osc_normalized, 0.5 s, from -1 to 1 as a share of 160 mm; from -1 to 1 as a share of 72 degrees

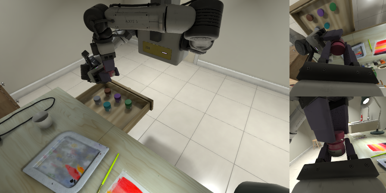R 496 28 291, -2 95 30, 100 2 0, 39. L 496 19 335, -1 0 -100, 51 86 0, 38. Base. Camera 839 443 661, -59 -42 -69, -58 82 0

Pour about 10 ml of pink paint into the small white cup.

[0.000, 0.000, 0.000, 0.000, 0.000, 0.000, 0.38, 0.000, 0.003, 0.005, 0.000, 0.000, 0.815, 1.00, 0.000, 0.000, 0.000]
